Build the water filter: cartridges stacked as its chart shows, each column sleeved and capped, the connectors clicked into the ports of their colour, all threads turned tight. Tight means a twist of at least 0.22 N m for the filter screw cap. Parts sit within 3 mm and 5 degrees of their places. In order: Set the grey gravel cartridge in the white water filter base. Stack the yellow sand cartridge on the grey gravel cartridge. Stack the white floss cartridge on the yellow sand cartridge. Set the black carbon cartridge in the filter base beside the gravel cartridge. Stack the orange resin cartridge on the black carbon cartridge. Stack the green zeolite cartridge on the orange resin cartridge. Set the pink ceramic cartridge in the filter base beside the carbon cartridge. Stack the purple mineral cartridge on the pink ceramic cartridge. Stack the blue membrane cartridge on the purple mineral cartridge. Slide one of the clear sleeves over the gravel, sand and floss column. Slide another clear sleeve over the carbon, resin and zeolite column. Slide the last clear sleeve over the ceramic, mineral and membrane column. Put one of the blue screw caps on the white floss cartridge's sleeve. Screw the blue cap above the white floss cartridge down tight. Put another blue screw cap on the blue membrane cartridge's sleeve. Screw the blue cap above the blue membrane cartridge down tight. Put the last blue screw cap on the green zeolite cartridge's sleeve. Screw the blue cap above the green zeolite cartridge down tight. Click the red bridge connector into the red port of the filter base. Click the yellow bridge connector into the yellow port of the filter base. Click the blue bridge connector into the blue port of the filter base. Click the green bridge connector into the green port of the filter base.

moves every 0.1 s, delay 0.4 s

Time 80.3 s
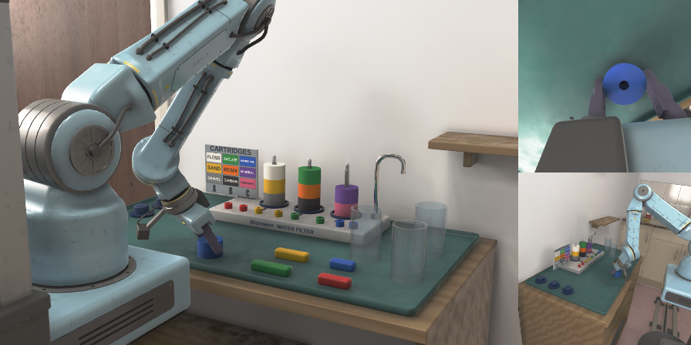C513 R473609564543587524549500413048e491495539

R501483501
R505471502500499500500e497471480
R512462506500498500500e499464471
R524462512500495500500e504466465
R534469518500492500500e510475465
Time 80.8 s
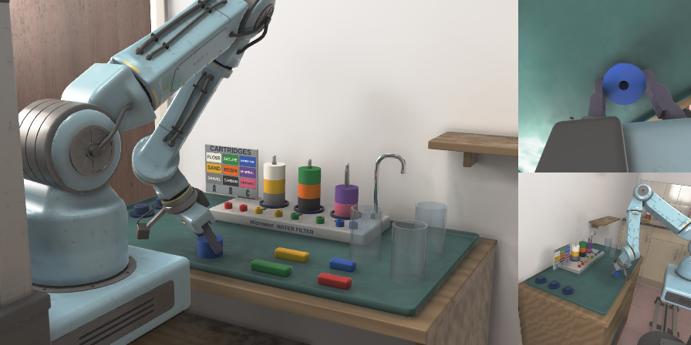C513 R473608564543587524549500413047e490493538

R541476521500491500500e514485467
R543479522500490500500e515491471
R544481522500489500500e515495475
R543482522500489500500e513497480
R543482522501490499500e511499483
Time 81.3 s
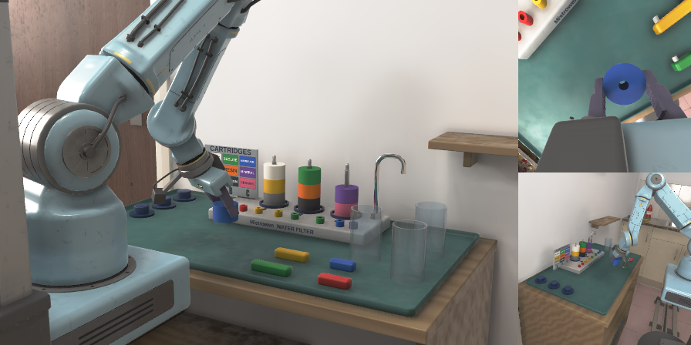C513 R482591569541587527555500416047e491478523

R545481523501490499500e511502485
R544481522500490500500e513505487
R543481522500490500500e517510489
R543482522500489499500e521516489
R543483522500489499500e524522490
